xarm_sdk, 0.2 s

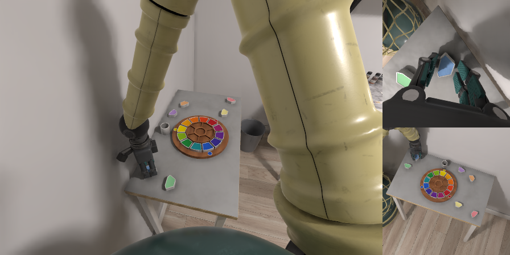R 528 24 31, 0 -1 -100, 100 4 0, 47. Base. Camera 128 -25 608, 68 -22 -70, -30 -95 0
arm.set_servo_cartesian([527.8, 24.1, 31.2, -179.8, 0.4, 92.3])
arm.set_gripper_position(360)
base.move(0.0, 0.0, 0.0)

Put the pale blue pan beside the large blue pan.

arm.set_servo_cartesian([527.7, 24.0, 31.1, -179.8, 0.4, 92.3])
arm.set_gripper_position(193)
